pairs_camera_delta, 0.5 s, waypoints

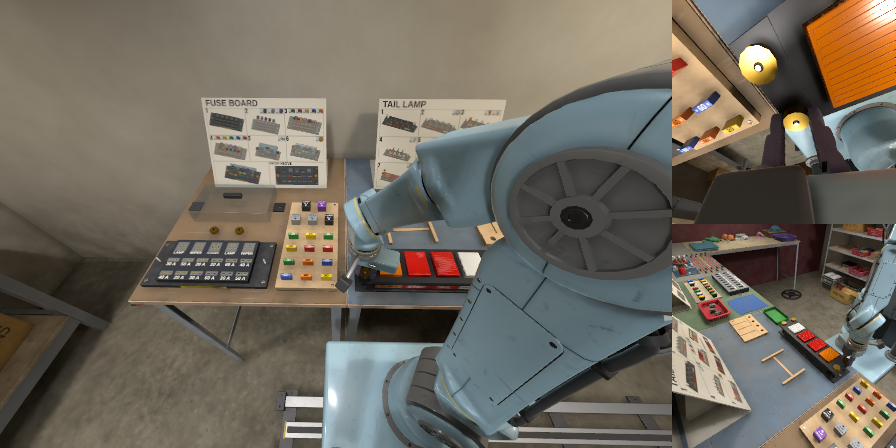R 60 114 569, 0 66 75, 95 22 -20, 24. Base. Camera 575, 0 -66 -76

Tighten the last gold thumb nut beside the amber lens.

position x=+8 y=-7 z=+6 rotation rx=+0.0 ry=+41.0 rz=+46.1 grip=-10 | base forward=+0 left=+0 turn_left=+0.0
